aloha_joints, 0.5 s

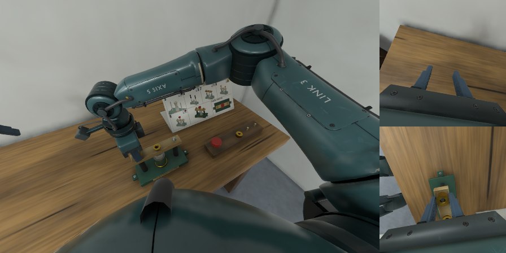R joints 104 -6 -103 89 -76 75 160, 360 117 138, 0 1 -100, 93 37 1, 29. L joints 127 95 -119 114 -112 71 42, 449 497 206, 55 19 -81, 34 -94 1, 50. Torso joints 370. Base. Head -11 46. Camera 108 -15 499, 68 -13 -72, -18 -98 0
[2.222, 1.656, -2.085, 1.988, -1.963, 1.232, 0.734, 0.46, 1.817, -0.101, -1.805, 1.560, -1.319, 1.309, 2.789, 0.27, 0.370, 0.000, 0.000, 0.000, -0.184, 0.805]

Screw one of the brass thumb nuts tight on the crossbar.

[2.222, 1.656, -2.085, 1.988, -1.963, 1.232, 0.734, 0.46, 1.817, -0.101, -1.806, 1.561, -1.319, 1.308, 2.795, 0.36, 0.370, 0.000, 0.000, 0.000, -0.183, 0.804]
